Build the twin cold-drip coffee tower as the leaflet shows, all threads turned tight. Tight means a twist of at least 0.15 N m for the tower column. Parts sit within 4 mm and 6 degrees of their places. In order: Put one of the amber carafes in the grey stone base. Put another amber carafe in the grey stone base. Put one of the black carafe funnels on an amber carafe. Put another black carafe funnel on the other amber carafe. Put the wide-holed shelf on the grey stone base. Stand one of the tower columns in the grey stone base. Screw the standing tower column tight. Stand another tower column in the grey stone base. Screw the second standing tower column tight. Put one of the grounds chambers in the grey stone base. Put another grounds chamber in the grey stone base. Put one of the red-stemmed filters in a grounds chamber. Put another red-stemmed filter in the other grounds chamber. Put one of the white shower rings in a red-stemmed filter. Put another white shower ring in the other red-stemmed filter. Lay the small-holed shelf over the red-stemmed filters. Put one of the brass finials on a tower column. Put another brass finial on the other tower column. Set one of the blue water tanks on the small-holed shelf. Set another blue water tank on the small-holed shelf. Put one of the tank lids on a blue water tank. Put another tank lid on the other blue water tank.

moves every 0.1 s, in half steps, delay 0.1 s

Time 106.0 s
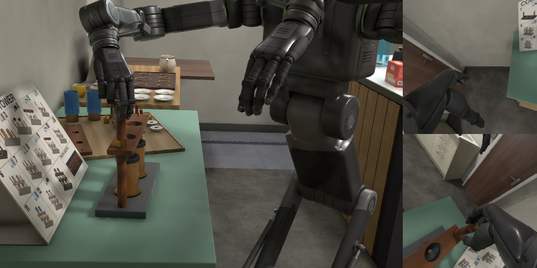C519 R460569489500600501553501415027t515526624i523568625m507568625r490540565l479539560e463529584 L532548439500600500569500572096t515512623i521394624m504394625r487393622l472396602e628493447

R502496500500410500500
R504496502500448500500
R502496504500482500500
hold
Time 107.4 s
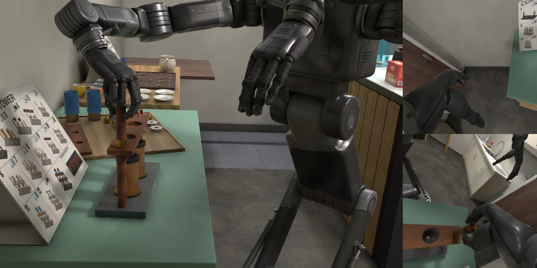C519 R460569489500600500588500453026t515526624i523567625m507567625r490540566l479539560e470526565 L532548439500600500569500572096t515512623i521394624m504394625r487393622l472396602e628493447

Rt500503500i500497500m500495500
R502498504500504500500t500503500i500497500
R502498504500520500500t500499500i500497500
R502498502500540500500t500505499i500499500m499498499e481506546
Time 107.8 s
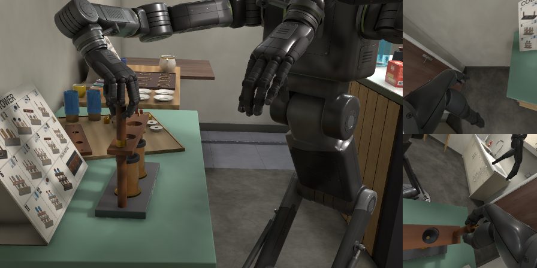C519 R460569489500600500587500451018t515530624i523563625m507561625r490540566l479539560e470527566 L532548439500600500569500572096t515512623i521394624m504394625r487393622l472396602e628493447

R500500502500568502500t502518495i499494498m499492497r500500498l500500498
R500498504500590502500t504530488i498488495m499487494r500500497
R502498504498594500500t506536483i497483493m499485492r500500497l501500497
R504498502498592498500t506532485i498484494r500500497
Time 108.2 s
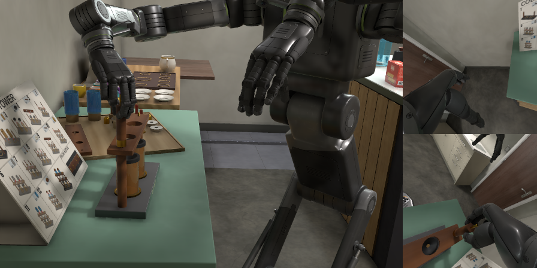C519 R459570489499600501556502417013t514532624i524562625m506559625r490540564l479539558e464529580 L532548439500600500569500572096t515512623i521394624m504394625r487393622l472396602e628492447

R506498502498588500500i498483494r500500497l501501497
R506496500498584500500t506530487m500486493r500500497
R506496498500586500500t506526489i497485494m500488494r500500497l500500498
R506498498500590500500t506523491i497488496m500490495r500501497l500500498
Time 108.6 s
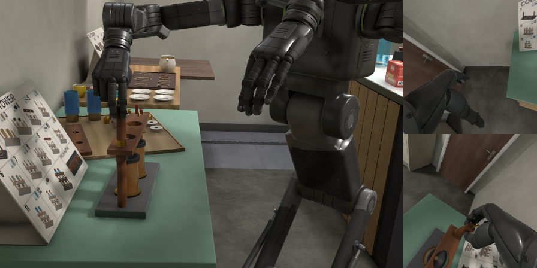C519 R459570489500600500493500400011t513534623i525562625m505558624r490540560l479540555e462527591 L532548439500600500569500572096t515512623i521394624m504394625r487393622l472396602e628492447

R506498498500592500500t506519493i497490497m501492497l500500498
R504498498500598500500t506517494i497491497m501493497r500501498l500501498
R504498496502602502500t506515495i497491497m501494497l500501498
R504498494502602502500t505514496i497492497m500495498r499501499
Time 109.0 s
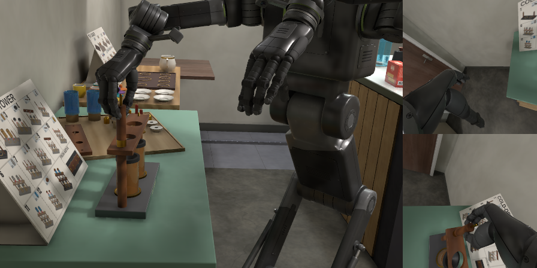C519 R460570490501600500431500428012t514533623i525562625m506558624r490541558l479540553e463527586 L532548439500600500569500572096t515512623i521394624m504394625r487393622l472396602e628492447

R502496494500602500500i498491497l500501499e530500411
R502496496500602500500t506518494i498490497m500495498r500501499
R502498496502594502500t507521493m500494498r500501499e540494413
R502496496502558502500t508521493i498490497
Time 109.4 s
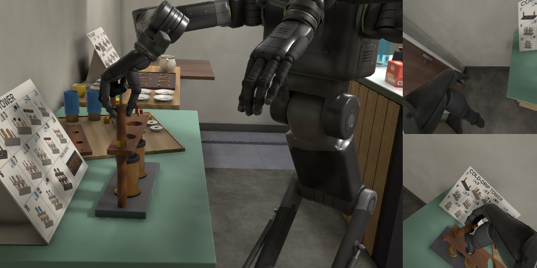C519 R460570489501600499400501495013t512532624i523561625m506558624r490542556l478542551e469528568 L532548439500600500569500572096t515512623i521394624m504394625r487393622l472396602e628492447

hold
Rt509520493m500493497
R500498498t509519494
Rt507513496i499493498m500496498
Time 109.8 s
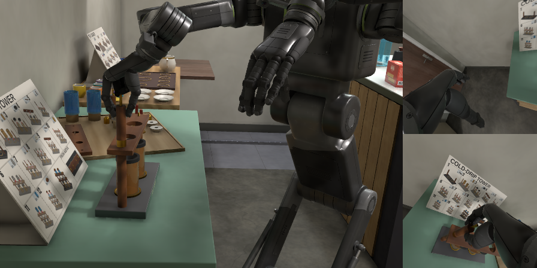C519 R460570489500600500402500520013t512532624i523561625m506558625r490543556l478542551e472528562 L532548439500600500569500572096t515512623i521394624m504394625r487393622l472396602e628492447

R500498496500498500500t502504499i500498499m500499499
R500498496500492500500t499500500i500501500m500501500
R500496498500476500500t500499500i500501500m500502500
R500498500500456500500t501499500i500502500m500502500
